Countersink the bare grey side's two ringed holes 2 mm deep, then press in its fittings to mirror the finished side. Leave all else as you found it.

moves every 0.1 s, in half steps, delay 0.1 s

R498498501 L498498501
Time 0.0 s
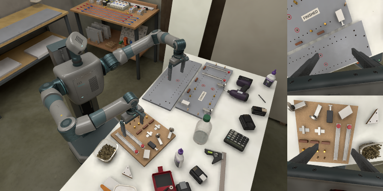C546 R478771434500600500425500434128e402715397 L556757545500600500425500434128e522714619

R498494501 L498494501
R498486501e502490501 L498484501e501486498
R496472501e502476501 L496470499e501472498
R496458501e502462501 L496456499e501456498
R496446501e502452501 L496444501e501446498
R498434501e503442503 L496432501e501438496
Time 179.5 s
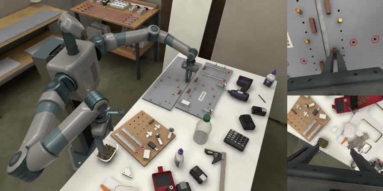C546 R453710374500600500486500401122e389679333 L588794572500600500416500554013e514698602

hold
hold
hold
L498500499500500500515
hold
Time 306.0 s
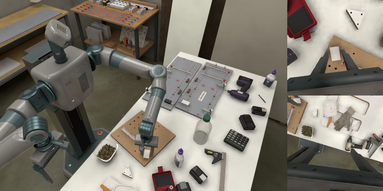C546 R408710344500600500462500408122e335679321 L498791401500600500401500517052e517699481

L499506502
hold
hold
hold
L501498502500500500460
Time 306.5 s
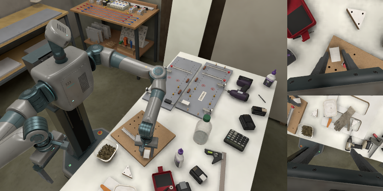C546 R407710344500600500462500408122e335679321 L498793401500600500401500517052e516700481

L501498502500498500460
L499498502500500500466
L499498502500500500500
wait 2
L499490502
L499480502
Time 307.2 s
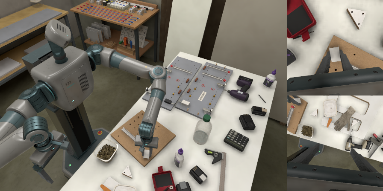C546 R407710344500600500462500408122e335679321 L498793401500600500401500517034e516700481

L501462502e502478499
L501448504e502466501
L502428508500498500500e506454507
L504414514500494500500e509450516
L508404529500488500500e511442526
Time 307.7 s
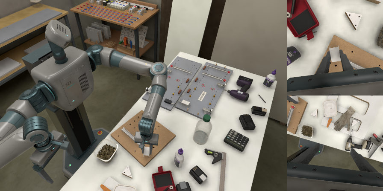C546 R408710344500600500462500408122e335679321 L499783401500600500401500516034e517695481

L514396544501482502500
L522400565501476502500
L528412581501470502500
L536434600502468499500
L541456611502466499500e524472605
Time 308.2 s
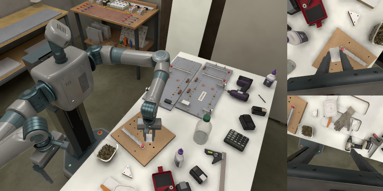C546 R408710344500600500462500408122e335679321 L504762415500600500400500497034e522681497

L544476625502466499500e522478620
L546490631501466502500
L549496634501466502500
L549498636501466502500
L549498636502466499500e499502633
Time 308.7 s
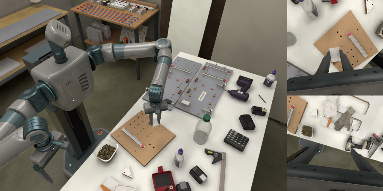C546 R408710344500600500462500408122e335679321 L514759441500600499404500473034e526678525

L549498636502468499500e491500635
L549498636502468499500e484504633
L549498636500466500500e477506629
L549500636502466499500
L547500634502466499500
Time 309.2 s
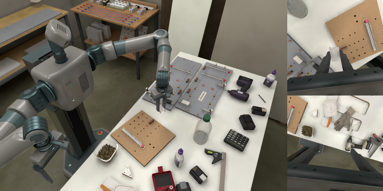C546 R408710344500600500462500408122e335679321 L523759467500600500412500452034e524679549

L547500634500466500500
L546504631500466500500
L544518625500466500500
L541538613502468499500e459522584
L537566598502468499500
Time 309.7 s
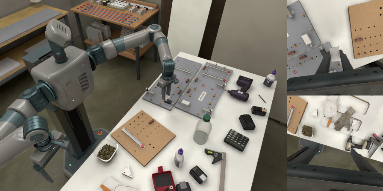C546 R408710345500600500462500408122e335679321 L534761495500600499427499432034e515683575

L531588583502468499500
L525598568502470499500
L517596555500474500500
L512580538499480498500
L507560525499488498500
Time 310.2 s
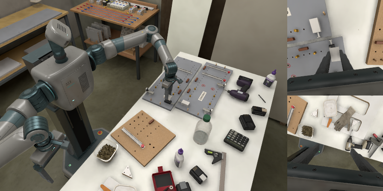C546 R408710344500600500462499408122e335679321 L540781511499600500444500417034e508691587

L504534514
L500516506
L499504502500498500500
hold
L498498501
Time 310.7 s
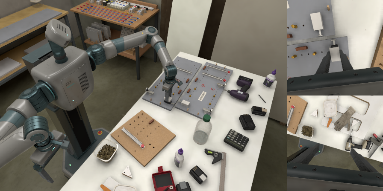C546 R408710344500600500462499408122e335679321 L540786513500600500447500415034e508693587

hold
hold
hold
L498496499
hold
hold
L498498499
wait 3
L499504502
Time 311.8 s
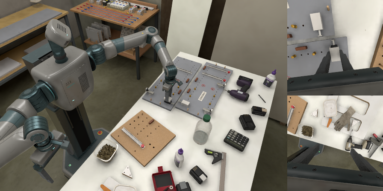C546 R408710344500600500462499408122e335679321 L540786512500600500447500415034e508693587

L499510502
L499512502
L498512501
L498510501
L500508500e506496492
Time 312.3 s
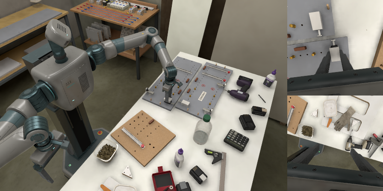C546 R408710344500600500462499408122e335679321 L540788512500600500447500415034e509693586

L500508500
L500506500
hold
L498502501
hold
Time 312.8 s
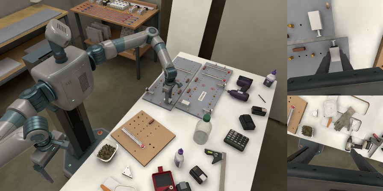C546 R408710344500600500462499408122e335679321 L540790512500600500447500415034e509693586

hold
hold
L498504501
L498508501
L498512501
L498514501
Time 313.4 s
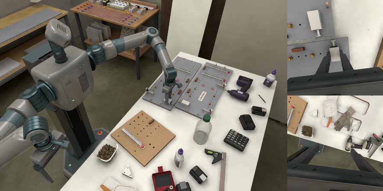C546 R408710344500600500462499408122e335679321 L540791512500600500447500415034e509694585

L498514501
L499514502
L499520502
L497526503
L497532505
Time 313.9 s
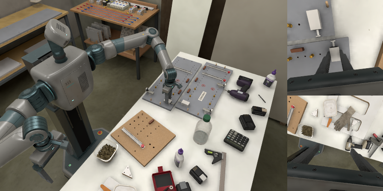C546 R407710344500600500462500408122e335679321 L540792512500600500447500415034e510694585

L497536505
L497542505
L497546505
L495548505
L495546505
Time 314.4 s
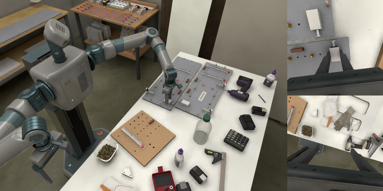C546 R407710344500600500462500408122e335679321 L540792512499600501447500415034e510694584

hold
hold
hold
L497548505
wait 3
L497534503
L497522503
L496514501498500499500
L498506501
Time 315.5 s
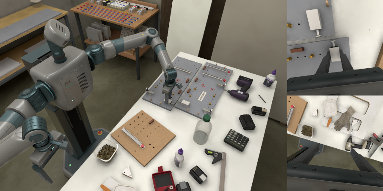C546 R407710344500600500462500408122e335679321 L540792512499600501447500415034e510695584

L498502501
L498498501
L498496499
L498494499
L498492499
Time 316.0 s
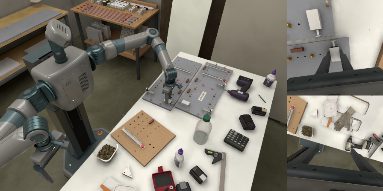C546 R408710344500600500462499408122e335679321 L540792512499600501447500415034e509695585

hold
hold
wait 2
L500492500498500499510
L500492500498500499508
L498494501
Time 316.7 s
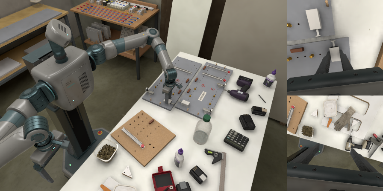C546 R408710345500600499462499408122e335679321 L540792512499600501447500415039e509694585

L496500501499500498500
hold
hold
hold
hold
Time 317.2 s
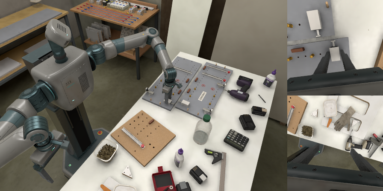C546 R408710344500600500462499408122e335679321 L540791512500600500447500415042e509694586

hold
hold
L499500502
hold
hold
L498500501
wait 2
L498490501
L498480501
L498472501
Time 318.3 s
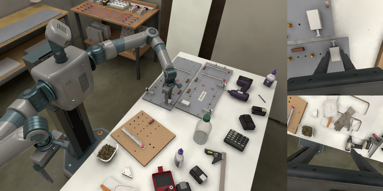C546 R408710344500600500462499408122e335679321 L540791512500600500447500415042e509694586

L498470501
hold
L500488500
hold
hold
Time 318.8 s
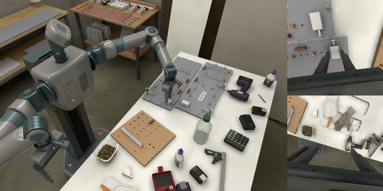C546 R408710344500600500462499408122e335679321 L540787512500600500447500415042e508693587

L499498502
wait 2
L498498501500500500460
L498498501500500500460
L498498501500500500479
hold
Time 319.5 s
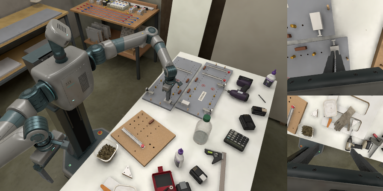C546 R408710344500600500462499408122e335679321 L540787512500600500447500415000e508693587

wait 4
L498500501
L498502501
L498504501
L498506501
L498510501
L499514502e506498492
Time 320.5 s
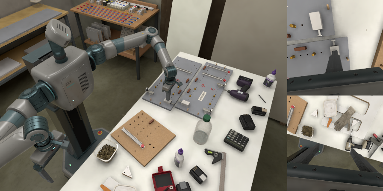C546 R408710344500600500462499408122e335679321 L540788512500600500447500415000e508693587

L499518502
L499520502
L499526504
L499534504
L497540505
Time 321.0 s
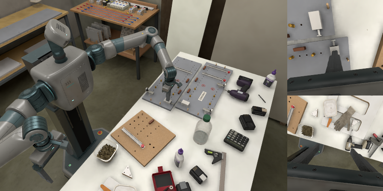C546 R407710344500600500462500408122e335679321 L540789512500600500447500415000e509693586

L498544507
hold
hold
hold
L498536507
L498528507
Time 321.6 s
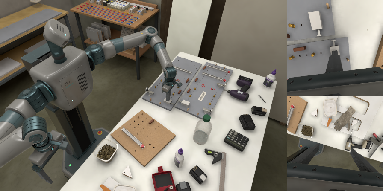C546 R407710344500600500462500408122e335679321 L540789512501600500447500415000e509693586

L497508505
L497488505
L493462498500508500500
L488442493500516500500
L487448491499516498500
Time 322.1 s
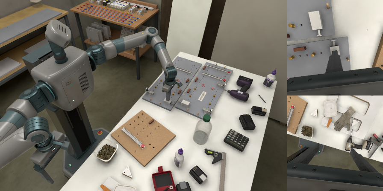C546 R408710344500600500462499408122e335680321 L540788512500600500446500416000e508693587

L490470494
hold
hold
hold
hold
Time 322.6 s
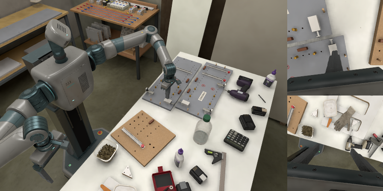C546 R408710344500600500462499408122e335679321 L539781511500600500441500420000e508691587

L486484485500520500538
L471472469500544500500e512486482
L457468449500564500500e520482468
L450476439500574500500
L445488434500578500500
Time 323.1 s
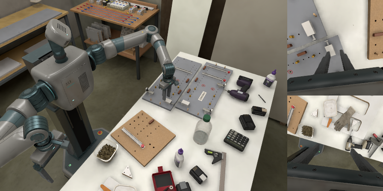C546 R408710345500600499462499408122e335679321 L535778507500600500426500433038e509689585

L444494432500580500500
L442498433501582502500
L442498433501582502500
L442498433500582500500e532492433
L442498433500580500500e531492431
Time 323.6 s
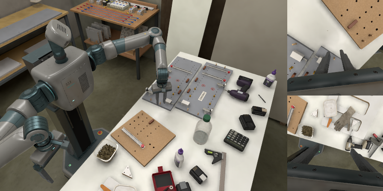C546 R408710344500600499462499408122e335679321 L524777492500600500401500486038e516688574

L442498433498580501500e529490430
L442498431498580501500
L442500433498580501500
L442498431500582500500
L442498433500582500500
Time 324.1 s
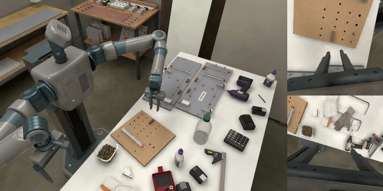C546 R408710344500600499462499408122e335680321 L512776478500600500410500544038e522687559

L442498433500580500500e520492407
L442500433500580500500
L442500433498580501500
L442500433498582501500
L442498433498582501500
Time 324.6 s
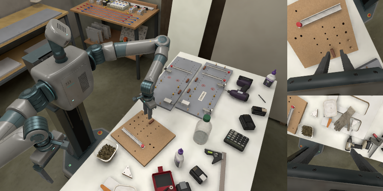C546 R408710344500600499462499408122e335679321 L500776463501600500451500587038e526686540

L442498433500580500500
L444498432500580500500e500492402
L444500432500580500500
L445502434500582500500
L445508436500580500500
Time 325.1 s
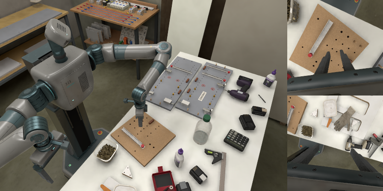C546 R408710344500600500462499408122e335679321 L487777447501600500515499599038e526685515

L448514438498580501500
L454524446498572501500
L461532455498562501500
L471536471498546501500
L480532481498530501500
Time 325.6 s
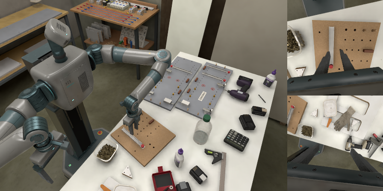C546 R407710344500600500462500408122e335679321 L478780435501600500560499580038e524687501

L490520492500516500500
L496510499
hold
hold
hold
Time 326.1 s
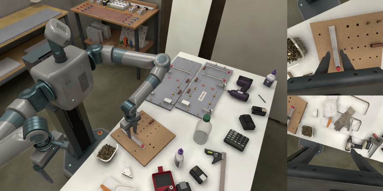C546 R408710344500600500462500408122e335679321 L475785432500600500571500571038e523690497

hold
hold
hold
L501498504
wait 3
L501510502
L499522502
L499532502
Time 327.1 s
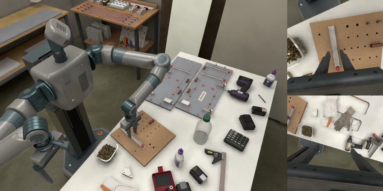C546 R407710344500600500462500408122e335679321 L476785433500600500571500571038e523690497

L499534502
L501530502
L499524502
hold
hold
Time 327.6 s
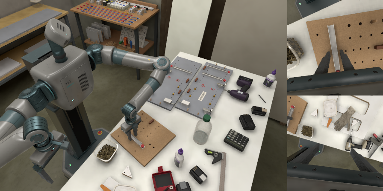C546 R408710344500600500462500408122e335679321 L476792433500600500571500571038e523695497

hold
hold
L501500502500500500462
hold
hold
hold
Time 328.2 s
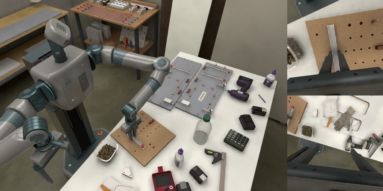C546 R407710344500600500462500408122e335679321 L476793432500600500571499571021e523696497

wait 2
L499492504
L499482504
L499464502
L499448502
L503430503498496501500
L506416509500488500500
